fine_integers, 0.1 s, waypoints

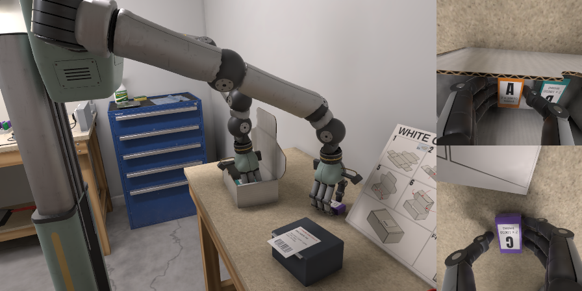R 705 -200 881, 9 5 -99, -90 -41 -10, 53, tips 0 -36 145, 23 34 146, 0 34 147, -23 34 146. L 496 -44 883, 11 0 -99, -1 100 0, 37, tips 0 29 145, 23 -26 146, 0 -26 147, -23 -26 146. Base. Camera 252 -929 1367, 15 93 -33, 98 -19 -7
70483,-20002,88133,-25654,16484,-802,5272,0,-3646,14470,2303,3403,14645,0,3396,14666,-2303,3436,14642,49558,-4391,88318,-145,30281,-36,3708,0,2910,14485,2303,-2583,14609,0,-2568,14677,-2303,-2564,14640,0,0,0

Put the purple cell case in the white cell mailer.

70620,-20021,88109,-25630,16456,-803,4099,0,-3013,14471,2303,2766,14645,0,2764,14664,-2303,2799,14643,49585,-4390,88295,-286,30315,53,3881,0,2915,14464,2303,-2638,14603,0,-2738,14681,-2303,-2724,14644,0,53,-5
